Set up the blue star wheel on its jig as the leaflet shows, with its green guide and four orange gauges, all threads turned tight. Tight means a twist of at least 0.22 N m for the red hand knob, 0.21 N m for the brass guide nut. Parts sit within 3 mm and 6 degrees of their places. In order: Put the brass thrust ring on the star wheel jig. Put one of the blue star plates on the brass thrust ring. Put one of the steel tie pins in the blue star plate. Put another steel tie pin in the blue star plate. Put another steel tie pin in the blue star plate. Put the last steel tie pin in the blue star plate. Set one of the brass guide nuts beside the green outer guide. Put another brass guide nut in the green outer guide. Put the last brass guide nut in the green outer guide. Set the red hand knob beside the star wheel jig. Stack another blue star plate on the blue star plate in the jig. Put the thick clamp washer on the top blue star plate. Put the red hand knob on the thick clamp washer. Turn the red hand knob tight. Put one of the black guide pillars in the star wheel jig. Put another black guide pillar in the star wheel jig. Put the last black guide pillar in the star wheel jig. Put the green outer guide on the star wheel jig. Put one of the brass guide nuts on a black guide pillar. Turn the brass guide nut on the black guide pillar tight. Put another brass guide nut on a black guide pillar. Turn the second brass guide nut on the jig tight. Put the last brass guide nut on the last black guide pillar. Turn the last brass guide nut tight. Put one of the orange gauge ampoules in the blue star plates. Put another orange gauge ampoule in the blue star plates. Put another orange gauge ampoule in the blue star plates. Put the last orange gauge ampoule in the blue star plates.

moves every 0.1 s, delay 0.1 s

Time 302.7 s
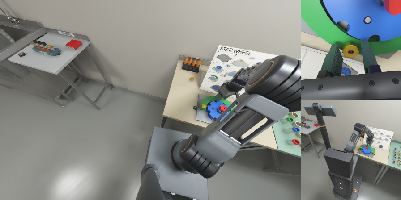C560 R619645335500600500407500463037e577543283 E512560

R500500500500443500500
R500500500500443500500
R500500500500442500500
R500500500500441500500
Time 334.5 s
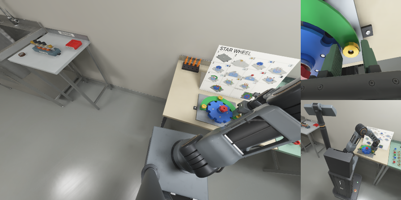C560 R635645304500600499594500467037e581540270 E512560

R500500500500442500500
R500500500500442500500
R500500500500442500500
R500500500500443500500
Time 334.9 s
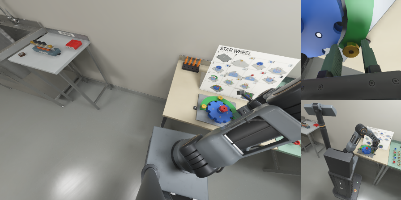C560 R635645304500600500582501558037e581540270 E512560

R500500500500442500500
R500500500500442500500
R500500500500446500463
R500500500500466500500
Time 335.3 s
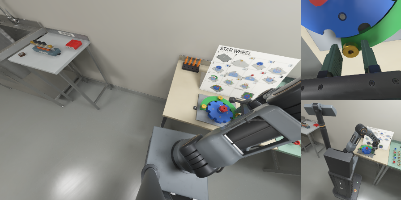C560 R635645304500600500513500599037e581540270 E512560

R500500500500487500500
hold
hold
hold
